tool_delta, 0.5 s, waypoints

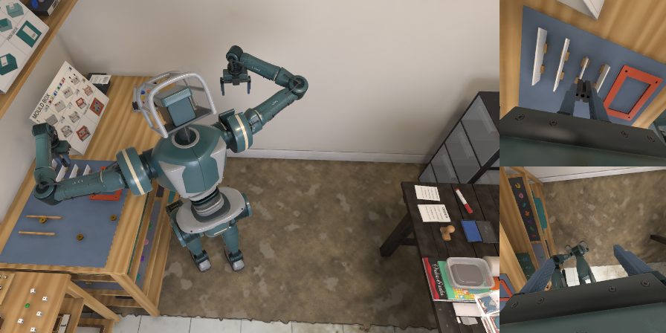R -68 1114 1249, -1 100 1, 99 1 10, 110. L -859 1267 950, 0 100 0, 100 0 6, 23. Base. Camera 1402, 0 81 59, 100 0 0

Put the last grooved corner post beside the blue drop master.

R503501502500500500500 L503500500500499500477 B601437467
